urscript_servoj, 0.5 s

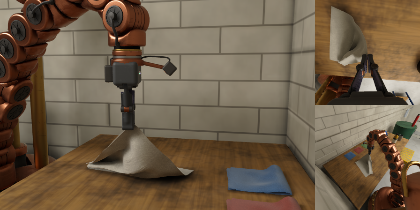R joints -40 12 7 8 -11 37 -25, 539 264 161, -1 0 -100, 81 -59 -1, 2. Torso joints 446. Camera 1121 -24 297, -84 52 -15, 53 85 0
servoj([-0.7065, 0.2010, 0.1180, 0.1483, -0.2000, 0.6435, -0.4365])
rq_move(251)
set_torso([0.446])

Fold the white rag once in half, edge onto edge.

servoj([-0.6395, 0.2502, 0.1488, 0.1446, -0.2174, 0.5957, -0.9081])
rq_move(255)
